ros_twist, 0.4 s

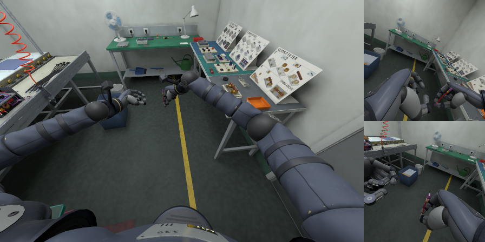R 620 147 313, -21 37 -90, 91 42 -4, 0, tips 15 39 124, 17 55 125, 7 45 63, -10 43 56, -22 42 51. L 585 228 371, 43 -79 -44, -88 -48 0, 8, tips 18 -30 107, 18 -63 108, 6 -44 74, -9 -40 66, -21 -39 60. Base. Head 6 49. Camera 128 8 744, 66 7 -75, 10 -100 0

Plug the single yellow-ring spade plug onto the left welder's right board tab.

right_twist: {linear: {x: 0.000, y: 0.000, z: 0.000}, angular: {x: 0.00, y: 0.00, z: 0.00}}
right_gripper: {position: 0.000}
right_thumb: {thumb_x: 0.000, thumb_y: 0.000, thumb_z: 0.000}
right_index: {index_x: 0.000, index_y: 0.000, index_z: 0.000}
right_middle: {middle_x: 0.000, middle_y: 0.000, middle_z: 0.000}
right_ring: {ring_x: 0.000, ring_y: 0.000, ring_z: 0.000}
right_little: {little_x: 0.000, little_y: 0.000, little_z: 0.000}
left_twist: {linear: {x: 0.000, y: 0.000, z: 0.000}, angular: {x: 0.00, y: 0.00, z: 0.00}}
left_gripper: {position: 0.009}
left_thumb: {thumb_x: 0.000, thumb_y: 0.000, thumb_z: 0.000}
left_index: {index_x: 0.000, index_y: 0.000, index_z: 0.000}
left_middle: {middle_x: 0.000, middle_y: 0.000, middle_z: 0.000}
left_ring: {ring_x: 0.000, ring_y: 0.000, ring_z: 0.000}
left_little: {little_x: 0.000, little_y: 0.000, little_z: 0.000}
cmd_vel: {linear: {x: 0.015, y: 0.000}, angular: {z: 0.019}}
head: {pan: 0.00, tilt: 0.00}
